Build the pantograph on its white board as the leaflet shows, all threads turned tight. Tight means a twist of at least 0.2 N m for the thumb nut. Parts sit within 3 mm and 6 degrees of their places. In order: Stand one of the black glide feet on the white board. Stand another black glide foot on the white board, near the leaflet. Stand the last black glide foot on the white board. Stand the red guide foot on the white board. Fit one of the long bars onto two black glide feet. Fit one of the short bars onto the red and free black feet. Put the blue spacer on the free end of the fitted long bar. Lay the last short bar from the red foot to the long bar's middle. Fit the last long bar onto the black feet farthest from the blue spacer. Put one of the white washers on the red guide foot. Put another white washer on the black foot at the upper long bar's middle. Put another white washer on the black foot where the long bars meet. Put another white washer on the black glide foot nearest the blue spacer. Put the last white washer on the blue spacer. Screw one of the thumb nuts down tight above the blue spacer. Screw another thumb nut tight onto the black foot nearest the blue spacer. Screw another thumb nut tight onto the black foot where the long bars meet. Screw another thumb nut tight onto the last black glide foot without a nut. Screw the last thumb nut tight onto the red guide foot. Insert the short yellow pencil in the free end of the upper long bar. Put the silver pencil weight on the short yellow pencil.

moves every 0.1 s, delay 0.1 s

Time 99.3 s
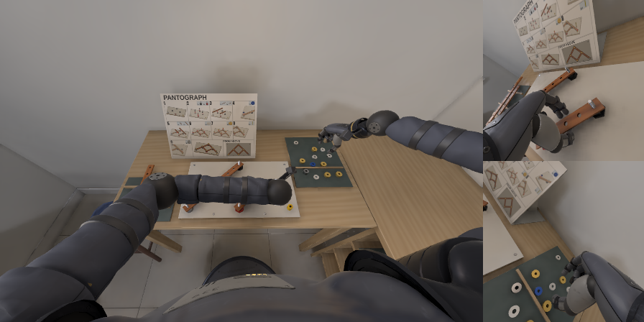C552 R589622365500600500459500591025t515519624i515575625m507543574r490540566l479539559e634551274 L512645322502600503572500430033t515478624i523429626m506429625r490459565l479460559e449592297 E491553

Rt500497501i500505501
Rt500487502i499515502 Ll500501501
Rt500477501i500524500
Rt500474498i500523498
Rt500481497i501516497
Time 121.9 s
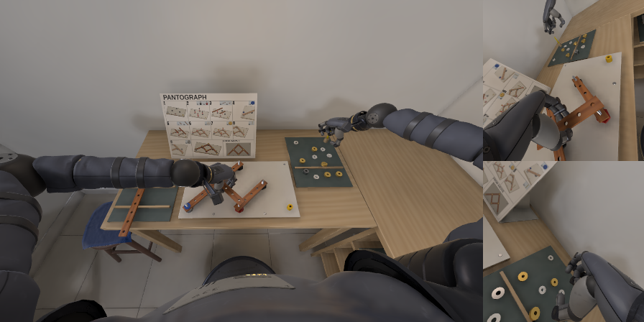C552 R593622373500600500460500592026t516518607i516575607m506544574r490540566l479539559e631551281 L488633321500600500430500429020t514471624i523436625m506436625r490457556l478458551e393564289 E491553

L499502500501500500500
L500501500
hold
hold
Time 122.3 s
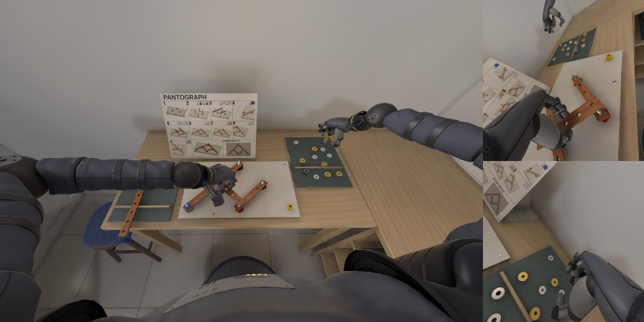C552 R593622373500600500460500592026t516518607i516575607m506544574r490540566l479539559e631551281 L487634321500600500430501429020t514471624i523436625m506436625r490457556l478458551e393565289 E491553

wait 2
L500501499501500501500
L500503499502500502500
L501504499502500503500
L501504499503500503500
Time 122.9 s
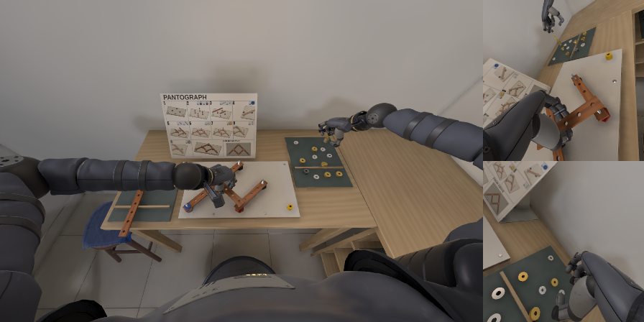C552 R593622373500600500460500592026t516518607i516575607m506544574r490540566l479539559e631551281 L487635321498600502430500429020t514471624i523436625m506436625r490457556l478458551e394566290 E491553

L500504499503500503500
L499503499
L500503499
L500504499
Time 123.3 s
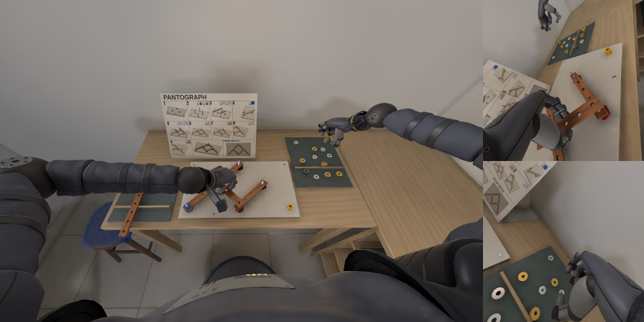C552 R593622373500600500460500592026t516518607i516575607m506544574r490540566l479539559e631551281 L487636321495600505430500429020t514471624i523436625m506436625r490457556l478458551e395567290 E491553

L500504500
L500504500
L500502500501498500500
L500500500501495500500e502502501
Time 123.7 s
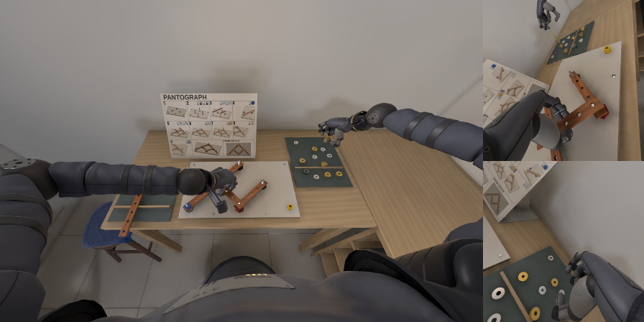C552 R593622373500600500460500592026t516518607i516575607m506544574r490540566l479539559e631551281 L487638321495600505430500428020t514471624i523436625m506436625r490457556l478458551e395569290 E491553

hold
L501500499500500500500
L500500500500505500500
L499500501499509501500
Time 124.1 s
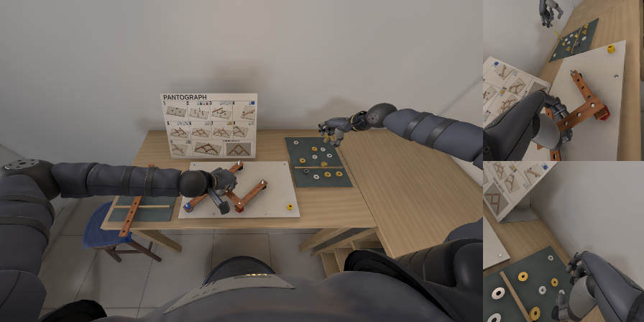C552 R593622373500600500460500592026t516518607i516575607m506544574r490540566l479539559e631551281 L488638321495600506432501427020t514471624i523436625m506436625r490457556l478458551e395568290 E491553

L499499501499507501500
hold
L500500500500498499500
L500500500501495499500
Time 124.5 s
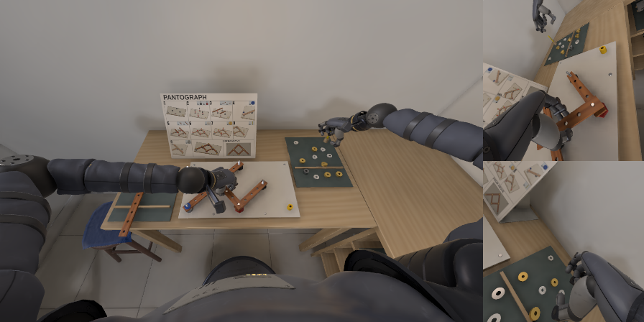C552 R593622373500600500460500592026t516518607i516575607m506544574r490540566l479539559e631551281 L487638321495600505427500432020t514471624i523436625m506436625r490457556l478458551e395566290 E491553

L500502499
L500503499500499500500
L500503500
L500502500
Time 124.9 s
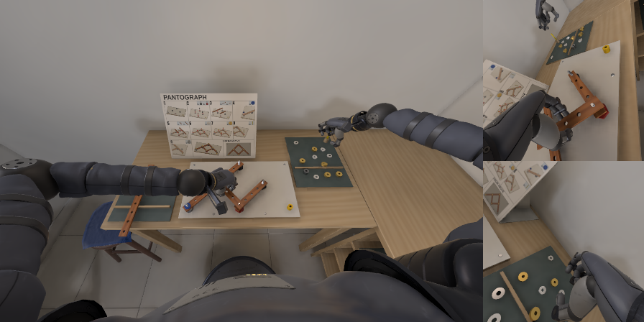C552 R593622373500600500460500592026t516518607i516575607m506544574r490540566l479539559e631551281 L487639321495600506429500429020t514471624i523436625m506436625r490457556l478458551e395568290 E491553

L499501501497500497500
L499501501495499495500
L499500501497497496500
L499500500499496499500
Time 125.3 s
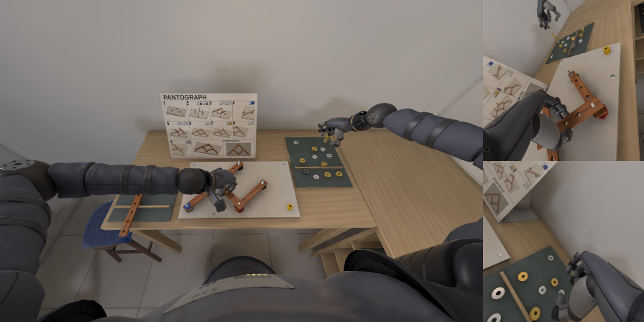C552 R593622373500600500460500592026t516518607i516575607m506544574r490540566l479539559e631551281 L487639321499600501430500428020t514471624i523436625m506436625r490457556l478458551e394568289 E491553

L500500500500502500500
L501500499500508500500
L499500500500504500500
L499500500500498500500
